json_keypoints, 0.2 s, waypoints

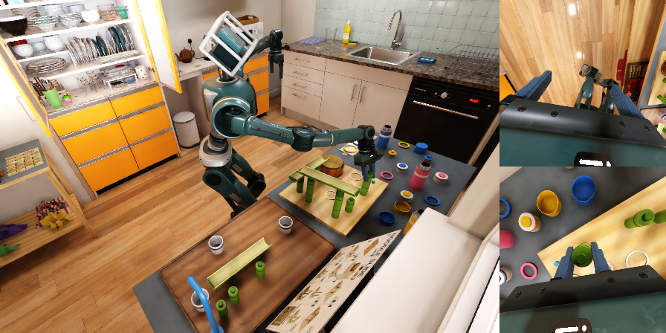R 644 -347 130, 17 -33 -93, -90 -43 -1, 31. L 302 359 388, 1 0 -100, 34 -94 1, 110. Base. Camera 131 -1189 896, -2 79 -62, 100 -3 -6
{"right": {"points": [623.9, -307.9, 241.4, 666.7, -336.4, 130.0, 621.1, -358.3, 129.6]}, "left": {"points": [301.5, 359.5, 507.8, 324.3, 297.9, 388.2, 280.0, 420.1, 387.5]}, "base": [0.0, 0.0, 0.000]}

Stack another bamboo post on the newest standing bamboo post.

{"right": {"points": [623.8, -308.2, 239.9, 663.9, -338.0, 128.6, 624.2, -357.0, 128.1]}, "left": {"points": [301.3, 359.4, 507.8, 324.2, 297.8, 388.2, 279.9, 420.0, 387.5]}, "base": [0.1, 0.1, 0.000]}
